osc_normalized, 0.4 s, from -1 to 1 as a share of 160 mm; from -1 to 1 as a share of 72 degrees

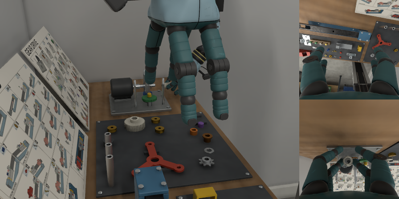R 235 -483 898, 65 -9 -75, 14 99 1, 26, tips 18 -21 131, 19 21 131, -19 14 132, -19 -19 133. L 489 162 1156, 0 0 -100, 0 -100 0, 112, tips 19 66 131, 19 -66 131, -19 -66 131, -19 66 131. Base. Camera 627 473 1286, -28 -88 -39, -95 31 -2

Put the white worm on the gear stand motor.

[0.057, -0.057, -0.008, -0.003, -0.023, 0.000, 0.53, 0.000, 0.000, 0.000, 0.000, 0.000, 0.000, 0.000, 0.000, 0.000, 0.000, 0.000, 0.000, 0.000, -0.002, 0.000, 0.000, 0.000, 0.000, -1.00, 0.000, 0.000, 0.000, 0.000, 0.000, 0.000, 0.000, 0.000, 0.000, 0.000, 0.000, 0.000, 0.000, 0.000, 0.000]
